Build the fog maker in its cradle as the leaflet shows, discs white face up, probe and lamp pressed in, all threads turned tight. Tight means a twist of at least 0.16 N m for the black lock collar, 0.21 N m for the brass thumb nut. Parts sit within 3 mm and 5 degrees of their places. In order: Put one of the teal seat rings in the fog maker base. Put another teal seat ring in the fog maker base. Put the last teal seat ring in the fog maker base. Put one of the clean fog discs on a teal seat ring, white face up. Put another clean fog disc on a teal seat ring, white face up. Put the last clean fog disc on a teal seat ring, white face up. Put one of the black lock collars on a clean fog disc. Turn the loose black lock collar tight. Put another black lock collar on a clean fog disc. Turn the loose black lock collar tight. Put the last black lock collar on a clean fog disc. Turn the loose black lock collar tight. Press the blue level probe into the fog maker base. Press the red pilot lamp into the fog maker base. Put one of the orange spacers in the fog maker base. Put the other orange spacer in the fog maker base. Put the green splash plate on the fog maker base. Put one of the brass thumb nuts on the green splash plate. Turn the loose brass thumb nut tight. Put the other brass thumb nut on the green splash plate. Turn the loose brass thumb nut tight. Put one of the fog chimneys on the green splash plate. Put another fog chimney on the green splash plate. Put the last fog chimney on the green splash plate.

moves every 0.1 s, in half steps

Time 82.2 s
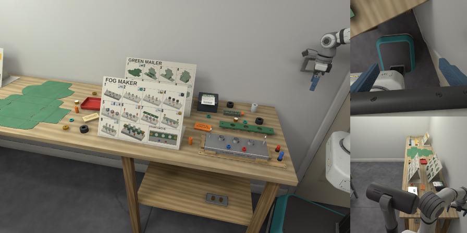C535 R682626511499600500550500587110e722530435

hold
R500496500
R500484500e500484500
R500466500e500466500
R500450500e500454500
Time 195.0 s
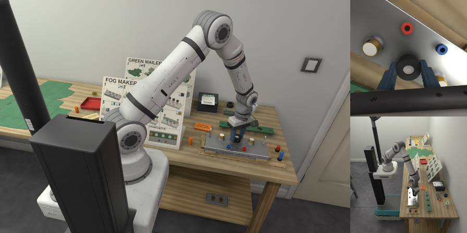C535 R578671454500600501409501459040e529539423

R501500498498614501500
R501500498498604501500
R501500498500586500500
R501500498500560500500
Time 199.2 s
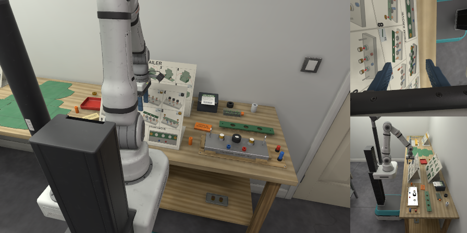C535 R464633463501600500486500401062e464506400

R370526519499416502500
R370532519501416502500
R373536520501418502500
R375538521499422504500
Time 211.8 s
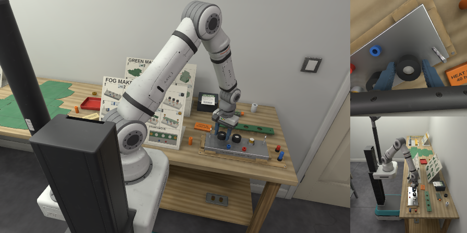C535 R561670457500600500419500559049e520534426

R500500500500400500500
R500500500501386502500
R500500500501384502500
R500498500500384500500
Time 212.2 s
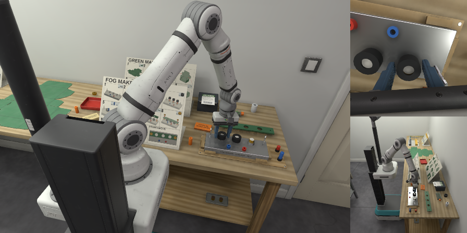C535 R561670457500600500400500495049e520534426

R500500500502386499500
R500500500502386501500
R500500500501386502500
R500500500500384500500
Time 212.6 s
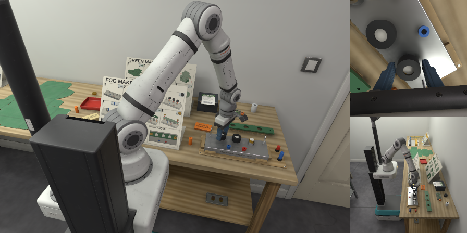C535 R561670457500600500441500419049e520534426

R500498500500384500500
R500498500500384500500
R500500500500386500500
R500500500500386500500
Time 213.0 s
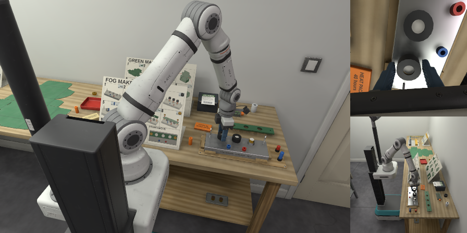C535 R561670457500600500508500400049e520534426

R500500500500384500500
R500498500500384500500
R500500500501384502500
R500500500501386502500
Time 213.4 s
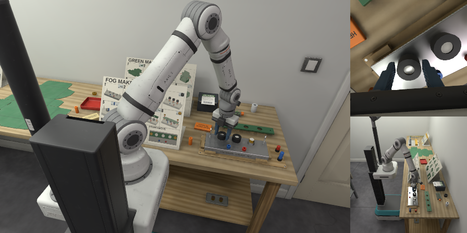C535 R561670457500600500583500444049e520534426

R500500500500386500500
R500500500500384500500
R500500500500384500500
R500500500500386500500
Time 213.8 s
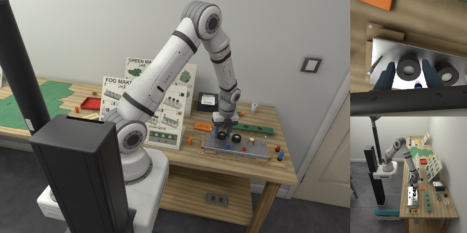C535 R561670457500600500598500521049e520534426

R500498500500402500500
R500498500500430500500
R500500500500462500460
R499500498500486500460
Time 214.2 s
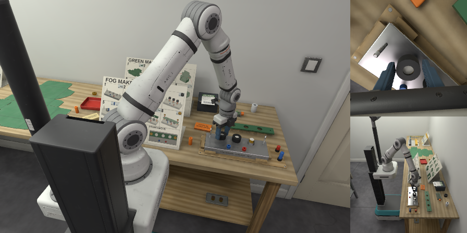C535 R561670457500600500580500560049e520534426

R499500498500496500460
hold
R500500500500500500460
R500500500500502500490
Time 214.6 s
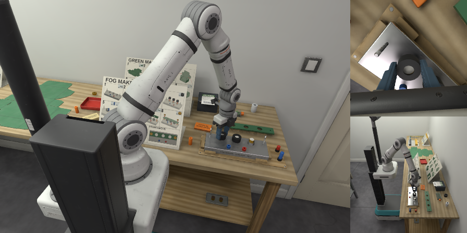C535 R561670457500600500580500560041e520534426

R500500500500524500490
R500500500500564500490
R500500500500598500500
R500500500500612500500
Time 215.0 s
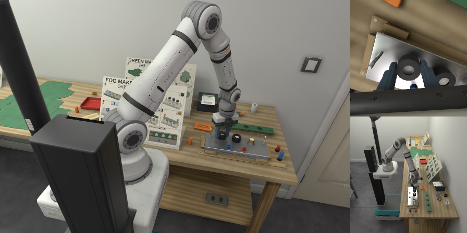C535 R561670457500600500599500517041e520534426

R500500500500614500500
R500500500500612500500
R500500500499612498500
R500500500499612498500
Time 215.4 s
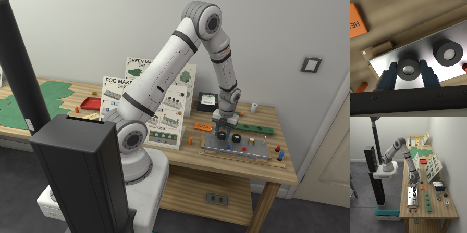C535 R561670457500600500582500443041e520534426

R500500500499614498500
R500500500499612498500
R500500500499612498500
R500500500498612499500
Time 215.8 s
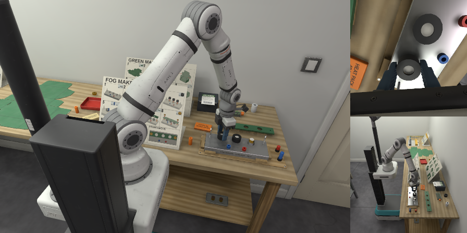C535 R561670457500600501518501402041e520534426

R500500500498614501500
R498500501498614501500
R498500501498612501500
R498500501498612501500
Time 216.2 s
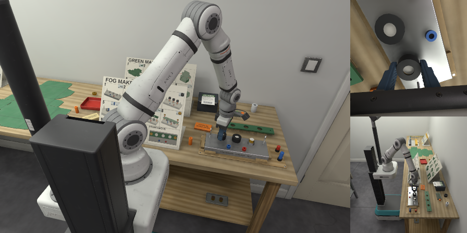C535 R561670457500600501443501418041e520534426

R498500501498612501500
R498500501498612501500
R498500501498614501500
R498500501500614500500
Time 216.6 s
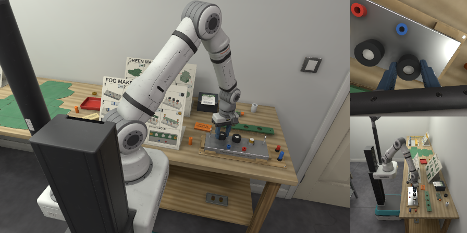C535 R561670457501600500402501482041e520534426

R498500501500612500500
R500500500500612500500
R500500500500602500500
R500500500500584500500
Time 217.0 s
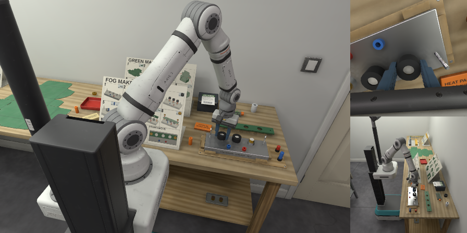C535 R561670457500600500415500552041e520534426

R500500500500558500500
R500500500500528500500
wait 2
R500500500500500500510
R500500500500500500508
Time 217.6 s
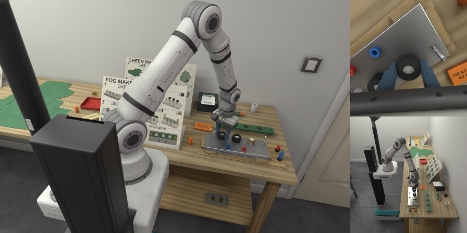C535 R561670457500600500426500567041e520534426

hold
hold
R500500500500492500500
R500500500500456500500
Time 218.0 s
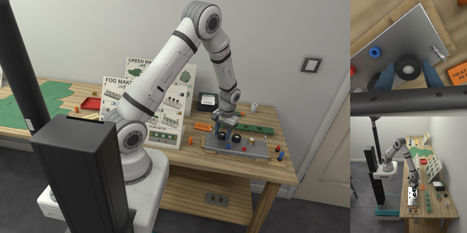C535 R561670457500600500425500566049e520534426

R500500500500416500500
R500500500500392500500
R500500500501386502500
R500498500501384502500
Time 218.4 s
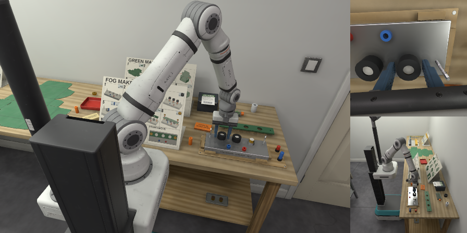C535 R561670457501600500401501516049e520534426

R500498500500384500500
R500500500500386500500
R498500501500386500500
R500500500501386502500
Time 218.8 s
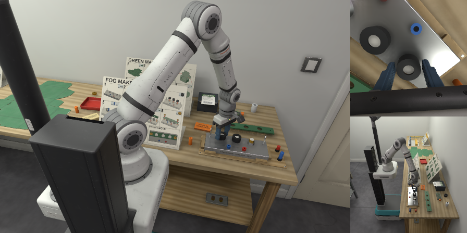C535 R561670457500600500426500433049e520534426

R500500500500386500500
R500500500500386500500
R500500500500384500500
R500498500501384502500
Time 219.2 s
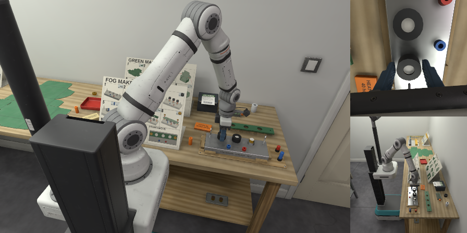C535 R561670457501600500486500401049e520534426

R500500500500386500500
R500500500500386500500
R500500500500386500500
R499498498500386500500
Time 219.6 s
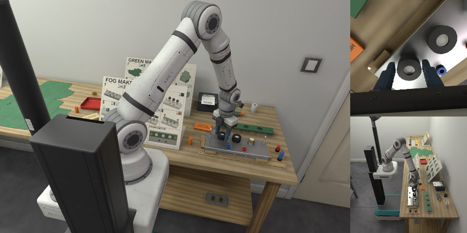C535 R561670457500600500569500428049e520534426

R499500498500386500500
R500500500500384500500
R500500500500384500500
R500500500500386500500
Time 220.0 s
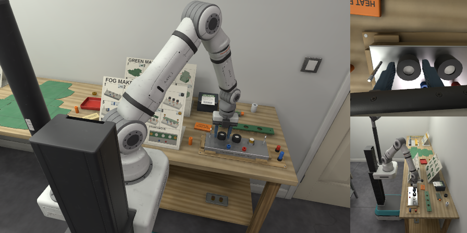C535 R561670457500600501600500499049e520534426

R500500500500392500500
R500500500500416500500
R500500500500446500500
R500498500500476500500
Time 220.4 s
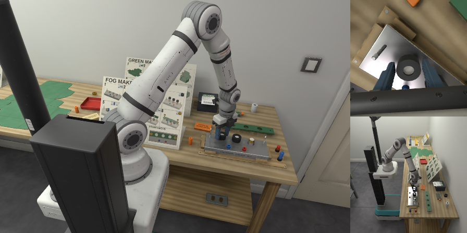C535 R561670457500600500585500553049e520534426

R500498500500492500500
hold
R500500500500500500460
R500500500500500500460
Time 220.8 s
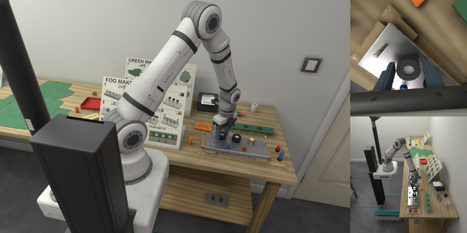C535 R561670457500600500581500558049e520534426

R500500500500500500460
R500500500500500500460
R500500500500500500490
R500500500500500500490
R500500500500508500490
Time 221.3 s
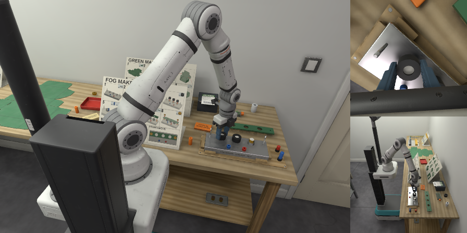C535 R561670457500600500581500558041e520534426

R500500500500544500500
R500500500500584500500
R500500500500606500500
R500500500500612500500
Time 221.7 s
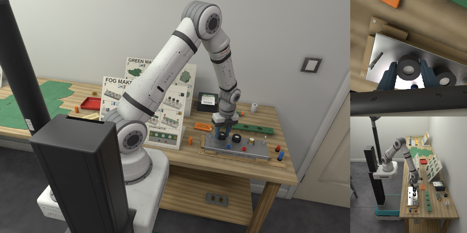C535 R561670457500600501599500515041e520534426

R500500500500612500500
R500500500500612500500
R500500500498612501500
R500500500498612501500
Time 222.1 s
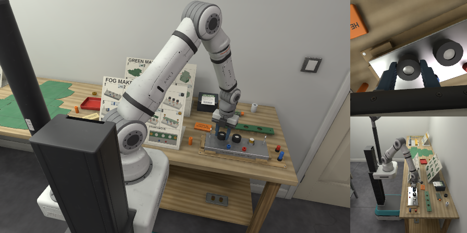C535 R561670457500600500581500441041e520534426

R500500500500612500500
R498500501500612500500
R498500501500612500500
R498500501500612500500
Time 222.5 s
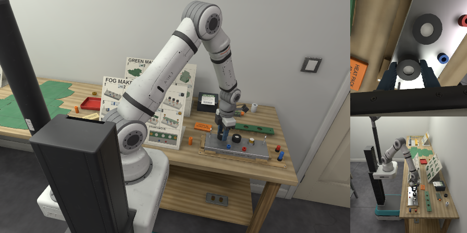C535 R561670457500600501517501401041e520534426

R498500501498612501500
R498500501498612501500
R498500501498612501500
R498500501498612501500
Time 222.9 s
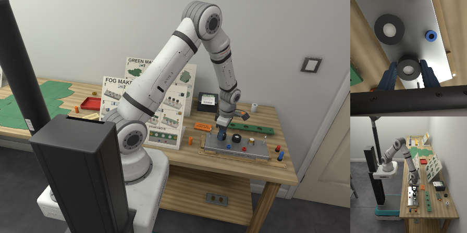C535 R561670457500600501443501418041e520534426

R498500501500612500500
R498500501500612500500
R498500501498612501500
R498500501500614500500
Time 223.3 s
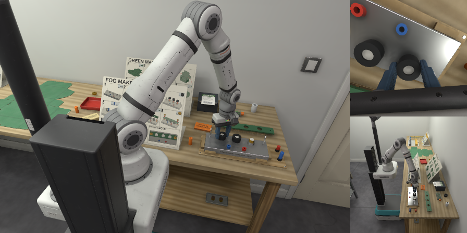C535 R561670457500600501404501472041e520534426

R499500502500614500500
R501500502500610500500
R501500502500592500500
R501500502500572500500
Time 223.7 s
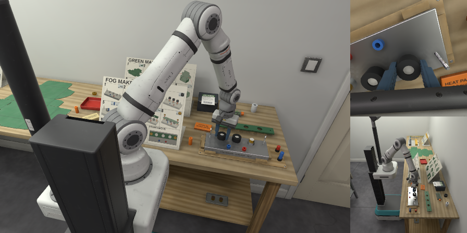C535 R561670457500600500415500553041e520534426

R501500502500542500500
hold
hold
hold
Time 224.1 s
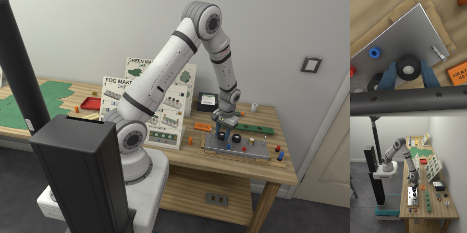C535 R561670457500600500426500567041e520534426

R500500500500500500510
R500500500500500500508
hold
R500500500
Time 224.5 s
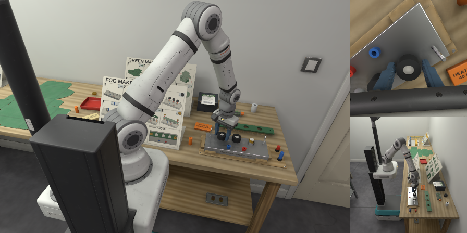C535 R561670457500600500426500568049e520534426

R500500500500474500500
R500500500500432500500
R500500500500400500500
R500500500500388500500
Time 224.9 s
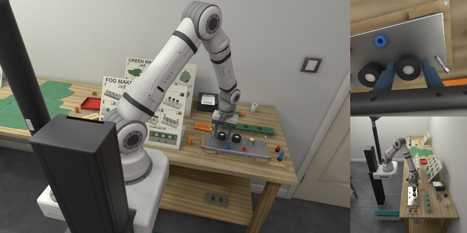C535 R561670457501600500403500525049e520534426

R500500500500386500500
R500498500500386500500
R500498500500386500500
R500500500500384500500
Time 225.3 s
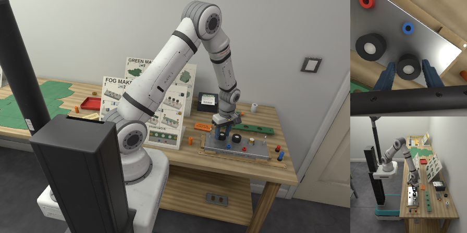C535 R561670457501600501414501449049e520534426

R500500500499384502500
R500500500499386502500
R500500500500386500500
R500500500502386499500
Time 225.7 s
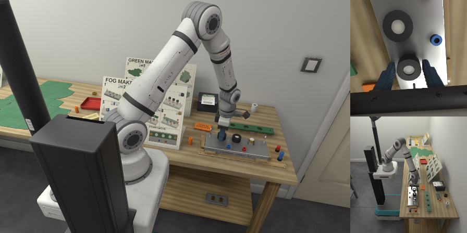C535 R561671457500600500477500403049e520534426

R500498500500386500500
R500498500500386500500
R500500500500384500500
R499500498500384500500
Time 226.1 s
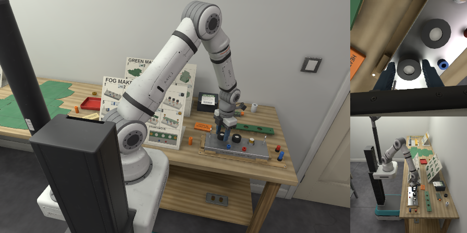C535 R561670457501600501545500411049e520534426

R499500498498386501500
R500500500500386500500
R500500500500386500500
R500500500500386500500
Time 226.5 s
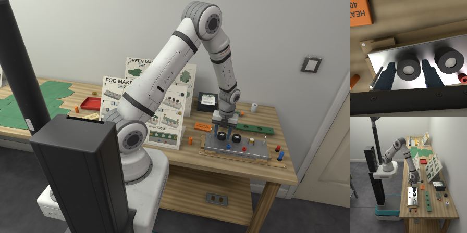C535 R561670457501600500595500469049e520534426

R500500500500386500500
R500500500500384500500
R500500500500402500500
R500498500498432501500
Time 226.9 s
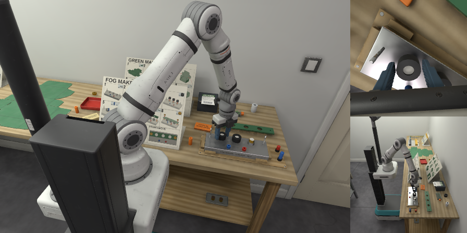C535 R561670457501600500587499549049e520534426

R500498500500462500500
R500500500500484500500
hold
hold
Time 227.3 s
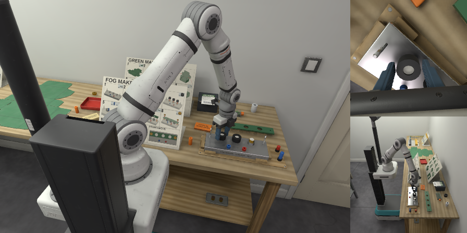C535 R561670457500600500581500558049e520534426

R500500500500500500460
R500500500500500500460
R500500500500500500460
R500500500500500500490
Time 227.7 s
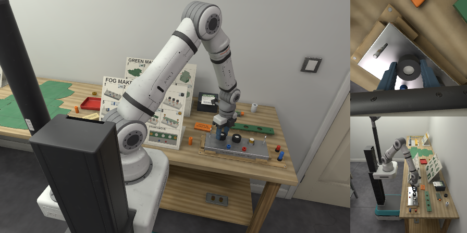C535 R561670457500600500581500558040e520534426

R500500500500524500490
R500500500500566500490
R500500500500600500500
R500500500500612500500
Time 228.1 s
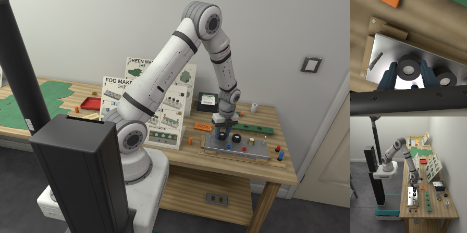C535 R561670457500600500599500514040e520534426

R500500500500614500500
R500500500500614500500
R500500500500614500500
R500500500500614500500
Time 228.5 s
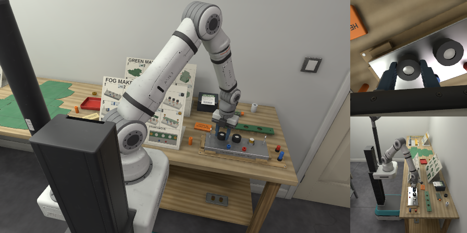C535 R561671457500600500580500440040e520534426

R500500500499614498500
R500500500499614498500
R500500500500616500500
R500500500500614500500
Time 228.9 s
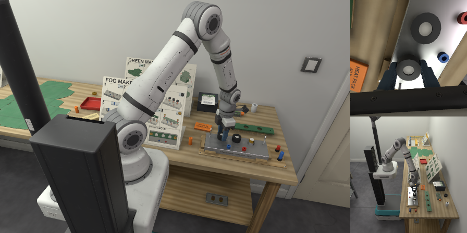C535 R561671457500600501513501401040e521534426

R498500501498614501500
R498500501498614501500
R498500501498614499500
R498500501498614499500
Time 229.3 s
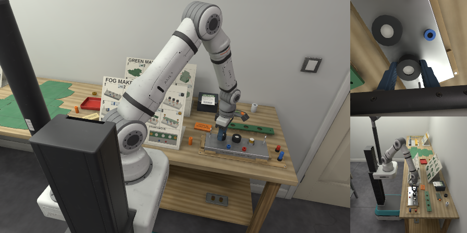C535 R561671457501600500439501421040e520534426

R498500501500614500500
R498500501500614500500
R498500501500614500500
R498500501500614500500
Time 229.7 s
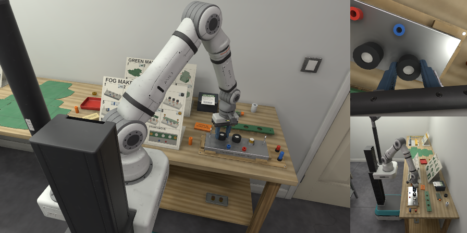C535 R561671457501600500402501478040e520534426

R500500500500604500500
R500500500500586500500
R500500500500560500500
R500500500500532500500
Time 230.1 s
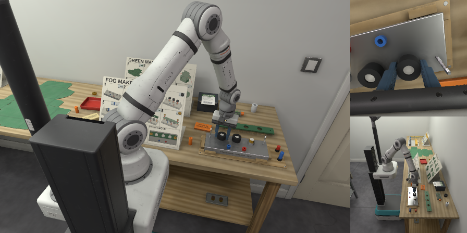C535 R561671457500600500407500537042e521534427

R500500500500514500490
R500500500500506500490
R500500500500506500490
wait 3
R500500500500504500510
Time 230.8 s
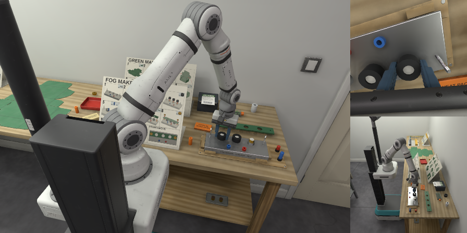C535 R561671457500600500408500539041e521534427

R500500500500504500509
hold
R500498500
R500490500
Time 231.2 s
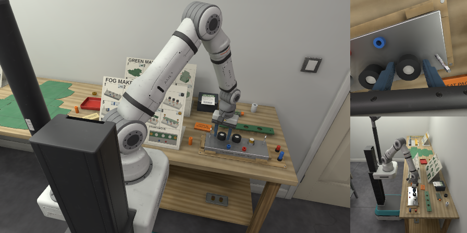C535 R561671457500600500408500540051e521534427

R500476500
R501464504502498499500
R503458512502492499500
R511464532502476499512
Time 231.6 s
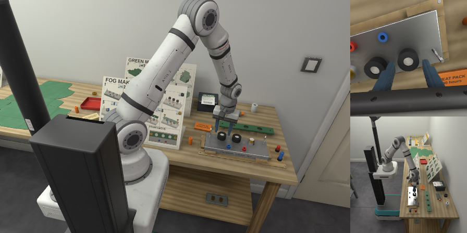C535 R561665458501600501408500538050e518531425

R522480560505454496500
R534498588509430493500
R539510607510410491500
R541512613509396489500
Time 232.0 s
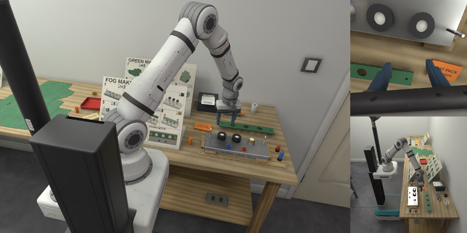C535 R568663477503600507401504486062e518535430

R537510608510390485500
R535506600510388483500
R533506594508388479500
R532506591508388477500
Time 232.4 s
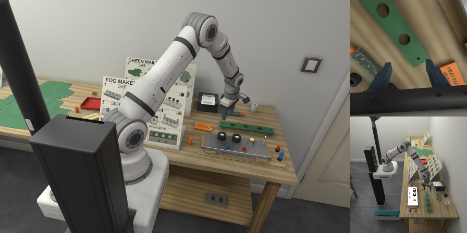C535 R574664495506599515433515428062e521543439

R531506587507388473500
R529506587506390471500
R530506591505392467500
R533508594503392466500
